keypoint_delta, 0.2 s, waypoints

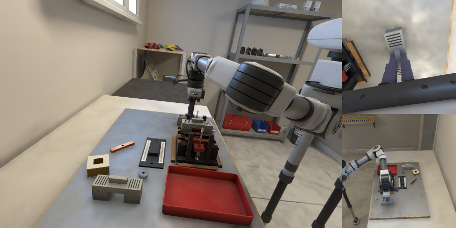R 115 282 719, 0 100 0, 3 0 100, 9. Base. Camera 364, 4 38 93, 99 -10 0

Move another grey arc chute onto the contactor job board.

R500501499499500490500501509 B500500500
